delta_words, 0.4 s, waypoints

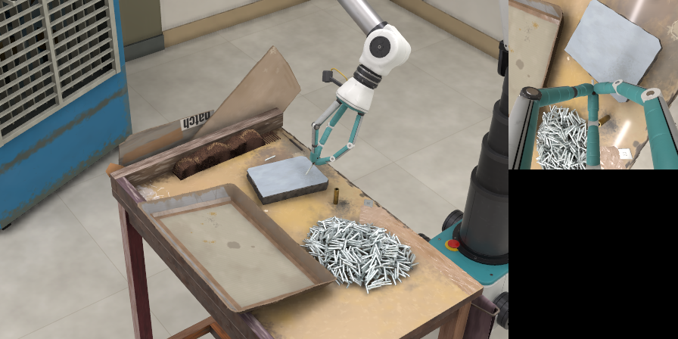R 148 1134 1488, -49 82 -28, 75 56 34, 0, tips 0 -6 199, 6 3 199, -6 3 199. Camera 1225, 0 62 79, 100 -1 0

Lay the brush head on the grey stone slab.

R left 20 down 12 away 24 tipnear 7 ccw 7 tipleft 16 open 2t500509497i486492493m514493494
